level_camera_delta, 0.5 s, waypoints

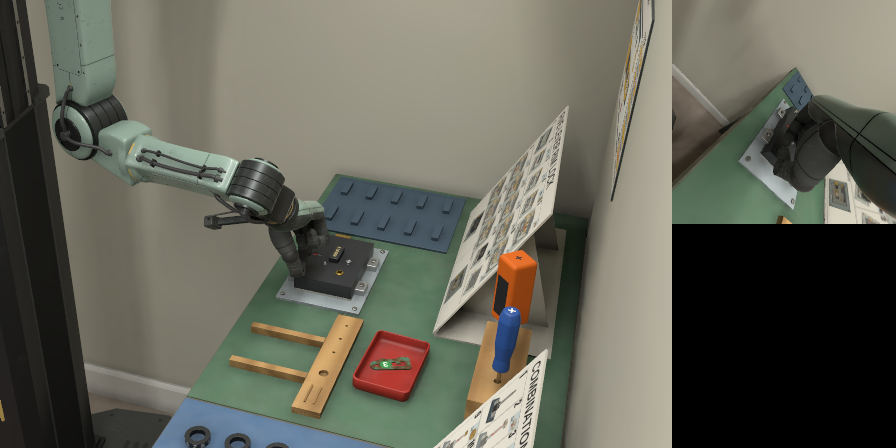R -21 853 1262, 29 96 -3, 21 -3 98, 0, tips 22 43 128, 25 65 131, 8 53 80, -13 50 71. Base. Camera 899, 2 52 86, 100 -4 0

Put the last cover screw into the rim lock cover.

R500504501t500503498i500497498m500500500r500500500 B500500500
